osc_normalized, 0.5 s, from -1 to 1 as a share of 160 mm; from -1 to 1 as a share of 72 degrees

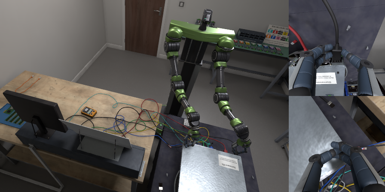R 795 74 945, 51 -26 -82, -48 -88 -2, 0, tips 0 6 137, 12 -6 141, -12 -11 133. L 718 473 931, 15 0 -99, 16 99 2, 19, tips 0 19 145, 12 -18 146, -12 -17 146. Base. Camera 1523 -179 2107, -70 -12 -70, -25 97 8

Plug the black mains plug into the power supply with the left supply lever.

[-0.002, 0.000, 0.002, 0.000, 0.000, 0.000, 1.00, 0.000, 0.000, 0.000, 0.000, 0.000, 0.000, 0.000, 0.000, 0.000, 0.002, 0.022, 0.026, 0.000, 0.000, 0.000, 0.93, 0.000, 0.000, 0.000, 0.000, 0.000, 0.000, 0.000, 0.000, 0.000, 0.000, 0.000, 0.000]
